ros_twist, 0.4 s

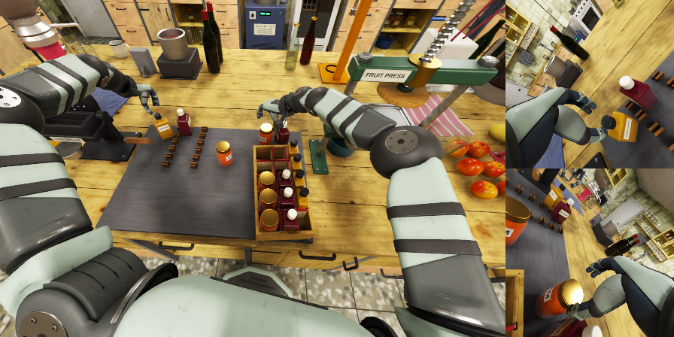R 663 84 141, 10 14 -99, 58 80 17, 63, tips 13 1 104, 20 77 105, 5 77 105, -9 33 55. L 611 512 171, 0 0 -100, -99 -15 0, 35, tips 12 -15 105, 20 -63 106, 6 -63 106, -8 -34 55. Base. Head 13 56. Camera 125 18 621, 55 12 -83, 22 -98 0

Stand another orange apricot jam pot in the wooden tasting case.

right_twist: {linear: {x: -0.001, y: 0.000, z: -0.021}, angular: {x: 0.00, y: 0.00, z: 0.00}}
right_gripper: {position: 0.064}
right_thumb: {thumb_x: 0.000, thumb_y: 0.000, thumb_z: 0.000}
right_index: {index_x: 0.000, index_y: 0.000, index_z: 0.000}
right_middle: {middle_x: 0.000, middle_y: 0.000, middle_z: 0.000}
right_ring: {ring_x: 0.000, ring_y: 0.000, ring_z: 0.000}
left_twist: {linear: {x: 0.000, y: 0.000, z: 0.000}, angular: {x: 0.00, y: 0.00, z: 0.00}}
left_gripper: {position: 0.036}
left_thumb: {thumb_x: 0.000, thumb_y: 0.000, thumb_z: 0.000}
left_index: {index_x: 0.000, index_y: 0.000, index_z: 0.000}
left_middle: {middle_x: 0.000, middle_y: 0.000, middle_z: 0.000}
left_ring: {ring_x: 0.000, ring_y: 0.000, ring_z: 0.000}
cmd_vel: {linear: {x: 0.000, y: 0.000}, angular: {z: 0.000}}
head: {pan: 0.00, tilt: 0.00}
